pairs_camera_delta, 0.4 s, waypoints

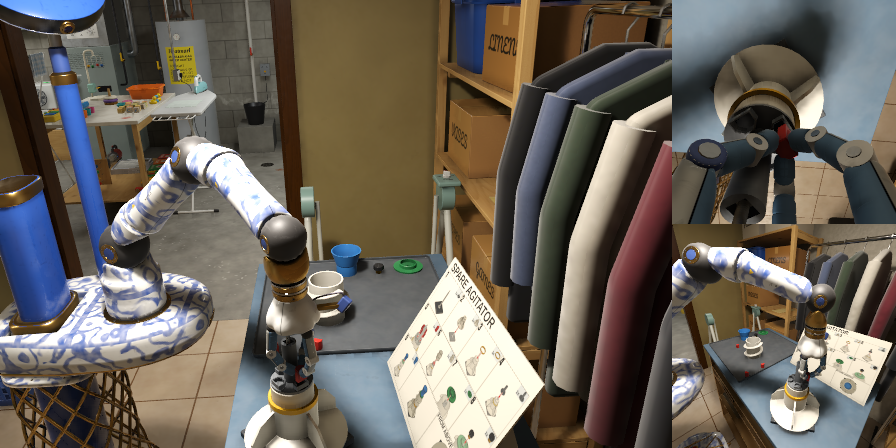R -65 253 963, 7 92 39, -37 39 -84, 10, tips 0 -13 146, 11 6 146, -11 7 146. Base. Camera 803, -4 -92 -39

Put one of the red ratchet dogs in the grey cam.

position x=-2 y=+13 z=+9 rotation rx=+0.3 ry=+0.7 rz=+0.0 grip=-10 thumb thumb_x=+0 thumb_y=+12 thumb_z=-6 index index_x=-15 index_y=-10 index_z=-10 middle middle_x=+15 middle_y=-7 middle_z=-8 | base forward=+0 left=+0 turn_left=+0.0
